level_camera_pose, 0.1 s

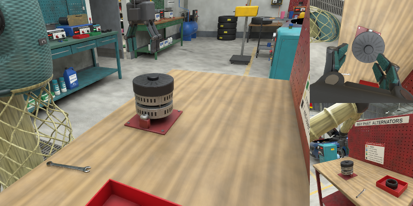R -47 145 771, 0 100 0, 90 0 -44, 80. Camera 424, -2 42 91, 100 4 0
R488536443500600500590500456080

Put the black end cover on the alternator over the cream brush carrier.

R485532445500600499590500456080
